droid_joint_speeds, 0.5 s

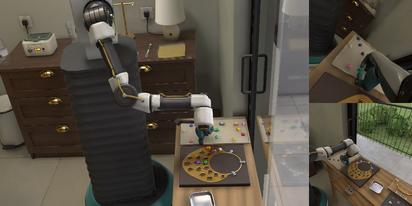R joints 10 36 75 73 -86 -91, 374 -390 4, 0 0 -100, 19 98 0, 8, tips 17 31 106, 18 64 108, 7 43 74, -10 40 66, -21 39 60. Torso joints 444. Base. Camera 147 -1714 1086, 3 84 -54, 99 -10 -10

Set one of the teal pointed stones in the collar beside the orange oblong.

[0.00, 0.00, 0.00, 0.00, 0.00, 0.00, 1.00, 0.000, 0.000, -0.002, 0.000, -0.007, -0.001, 0.000, 0.000, 0.000, 0.000, 0.000, 0.000, 0.000, 0.000, -0.002, 0.000, 0.000, 0.000, 0.000]
